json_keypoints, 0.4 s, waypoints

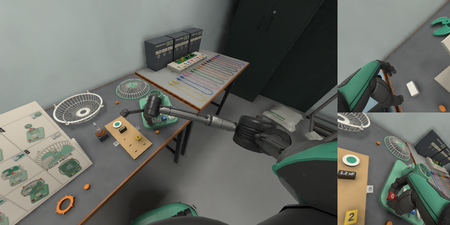R 531 -61 43, 1 1 -100, 100 -3 1, 17, tips 14 30 124, 24 62 125, 6 62 124, -10 43 56, -22 41 51. L 293 761 165, 0 0 -100, -92 -40 0, 62, tips 15 -8 124, 24 -86 126, 6 -85 125, -10 -40 66, -21 -40 59. Base. Camera 115 -25 531, 65 -23 -72, -30 -95 3
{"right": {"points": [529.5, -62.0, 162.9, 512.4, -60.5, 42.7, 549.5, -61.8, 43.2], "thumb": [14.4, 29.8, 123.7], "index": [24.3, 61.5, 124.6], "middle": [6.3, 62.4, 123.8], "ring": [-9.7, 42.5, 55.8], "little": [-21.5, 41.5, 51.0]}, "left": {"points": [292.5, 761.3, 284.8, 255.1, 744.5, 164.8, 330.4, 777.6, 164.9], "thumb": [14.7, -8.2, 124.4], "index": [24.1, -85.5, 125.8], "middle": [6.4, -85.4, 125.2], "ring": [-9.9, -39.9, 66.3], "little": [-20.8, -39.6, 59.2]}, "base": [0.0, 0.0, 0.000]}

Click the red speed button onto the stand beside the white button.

{"right": {"points": [528.8, -60.9, 155.2, 518.3, -61.1, 35.2, 540.8, -61.8, 35.3], "thumb": [20.5, 70.5, 103.2], "index": [20.5, 40.9, 116.1], "middle": [5.3, 43.0, 115.3], "ring": [-9.8, 42.7, 55.4], "little": [-21.3, 41.5, 51.1]}, "left": {"points": [296.2, 760.7, 284.6, 258.1, 744.3, 164.7, 333.9, 776.8, 164.5], "thumb": [14.7, -8.0, 124.4], "index": [24.1, -85.7, 125.8], "middle": [6.3, -85.6, 125.2], "ring": [-9.9, -39.9, 66.4], "little": [-20.5, -39.6, 59.2]}, "base": [0.0, 0.3, 0.000]}
